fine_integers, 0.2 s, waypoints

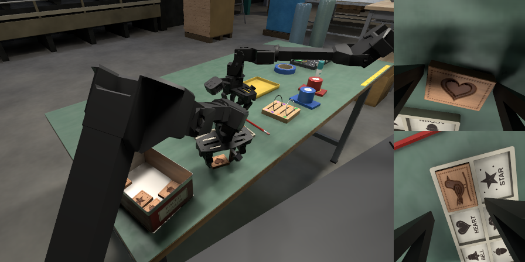R 505 -105 69, -1 2 -100, -100 4 1, 48. L 382 41 14, 25 -4 -97, 17 99 0, 65. Camera -10 339 474, 71 -40 -58, -51 -86 -2
50495,-10538,6891,-21741,22547,275,4800,38235,4114,1407,2430,28797,-298,6482

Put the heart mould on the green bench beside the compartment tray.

50490,-10539,6880,-21756,22562,283,4968,38124,4328,1489,2437,28870,-157,6492
